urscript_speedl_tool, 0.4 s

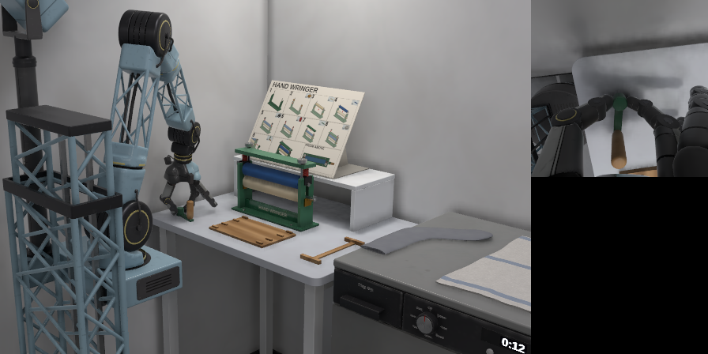R -284 726 2267, -10 98 19, 81 -3 58, 19, tips 0 -22 175, 30 117 163, 0 20 178, -30 115 166. Camera 754, 0 26 96, 100 0 0

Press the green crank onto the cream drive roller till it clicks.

speedl(in_tool([-0.002, 0.000, -0.015, 0.01, 0.00, -0.04]), a=5)
rq_move(248)
set_thumb([0.000, -0.035, 0.021])
set_index([0.000, -0.022, 0.014])
set_middle([0.000, 0.042, 0.036])
set_ring([0.000, -0.021, 0.012])
